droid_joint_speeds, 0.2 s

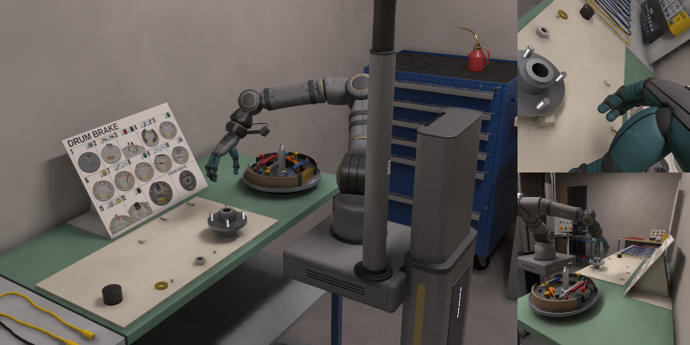R joints 73 55 90 106 -25 54 -55, 459 48 1001, 1 2 -100, 29 96 2, 64, tips 13 1 104, 20 77 106, 6 78 106. Torso joints 548. Base. Camera -596 1320 1689, 55 -74 -38, -81 -58 -3

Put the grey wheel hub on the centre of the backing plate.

[-0.10, -0.13, 0.17, 0.49, 0.04, -0.24, 0.12, 0.21, 0.000, 0.000, 0.000, 0.000, 0.000, 0.000, 0.000, 0.000, 0.000, 0.000, 0.000, 0.000, 0.00]
